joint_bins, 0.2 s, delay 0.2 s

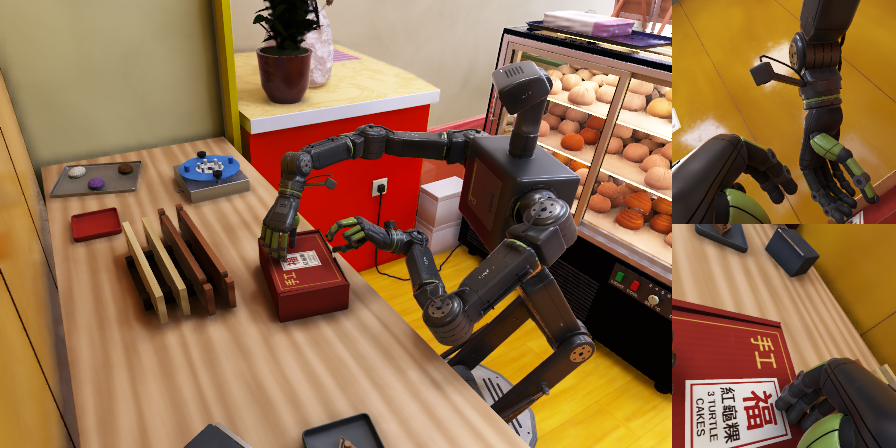R joints 93 11 -88 53 105 -58 -24, 628 22 101, 0 2 -100, 47 88 2, 46, tips 15 15 125, 21 78 127, 4 74 127, -13 72 122, -27 74 109. L joints 58 23 -91 118 -50 -101 82, 507 41 128, 93 13 -35, -36 -1 -93, 26, tips 15 -26 124, 24 -67 125, 6 -67 125, -10 -40 66, -21 -39 59. Torso joints 426. Base. Camera 678 1060 820, -14 -84 -52, -99 15 3

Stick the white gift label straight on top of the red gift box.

130 135 124 147 124 129 142 96 128 128 128 128 127 128 128 128 128 128 128 128 128 128 128 123 137 137 142 127 131 120 70 128 128 128 128 128 128 128 128 128 128 128 128 128 128 128 129 128 128 128
